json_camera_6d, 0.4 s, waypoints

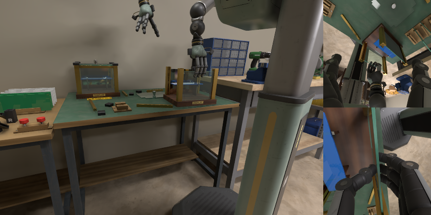R 195 -181 869, 5 98 17, 35 14 -92, 0, tips 0 -8 144, 23 7 146, 0 7 146, -23 7 146. L -61 -436 935, 24 96 16, 47 -26 84, 126, tips 0 76 145, 23 -102 129, 0 -74 147, -23 -100 132. Base. Camera 1027, 3 -96 -29
{"right": {"position": [0.195, -0.181, 0.869], "rotation": [0.934, -0.103, 0.343, 0.355, 0.144, -0.924], "gripper": 0.000, "thumb": [0.000, -0.008, 0.144], "index": [0.023, 0.007, 0.146], "middle": [0.000, 0.007, 0.146], "ring": [-0.023, 0.007, 0.146]}, "left": {"position": [-0.061, -0.436, 0.935], "rotation": [-0.848, 0.126, 0.515, 0.473, -0.261, 0.842], "gripper": 0.126, "thumb": [0.000, 0.076, 0.145], "index": [0.023, -0.102, 0.129], "middle": [0.000, -0.074, 0.147], "ring": [-0.023, -0.100, 0.132]}, "base": [0.000, 0.000, 0.000]}

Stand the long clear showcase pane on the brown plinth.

{"right": {"position": [0.192, -0.181, 0.869], "rotation": [0.934, -0.101, 0.343, 0.355, 0.144, -0.924], "gripper": 0.000, "thumb": [0.000, -0.010, 0.144], "index": [0.023, 0.008, 0.146], "middle": [0.000, 0.008, 0.146], "ring": [-0.023, 0.008, 0.146]}, "left": {"position": [-0.062, -0.436, 0.935], "rotation": [-0.847, 0.127, 0.516, 0.473, -0.261, 0.842], "gripper": 0.126, "thumb": [0.000, 0.076, 0.145], "index": [0.023, -0.102, 0.129], "middle": [0.000, -0.074, 0.147], "ring": [-0.023, -0.103, 0.128]}, "base": [0.000, 0.000, 0.001]}
